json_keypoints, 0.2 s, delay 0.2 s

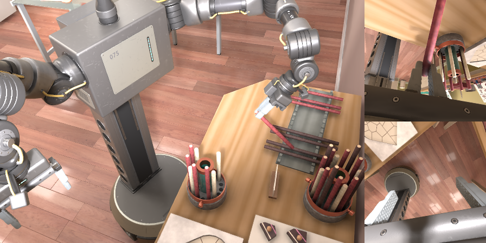R 420 -479 1248, 0 0 -100, 0 -100 0, 110. L 517 202 1040, -36 -48 -80, 66 -74 15, 13. Base. Camera 901 -459 1813, -53 44 -73, 71 70 -10
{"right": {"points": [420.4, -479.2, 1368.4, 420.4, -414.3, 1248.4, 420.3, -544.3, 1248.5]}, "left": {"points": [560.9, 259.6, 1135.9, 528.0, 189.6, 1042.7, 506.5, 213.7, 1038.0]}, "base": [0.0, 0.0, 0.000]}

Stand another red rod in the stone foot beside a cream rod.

{"right": {"points": [420.1, -479.3, 1368.4, 420.2, -414.3, 1248.4, 420.1, -544.3, 1248.4]}, "left": {"points": [589.2, 185.8, 1153.2, 542.0, 100.8, 1082.1, 526.7, 113.6, 1079.8]}, "base": [0.0, 0.0, -0.001]}
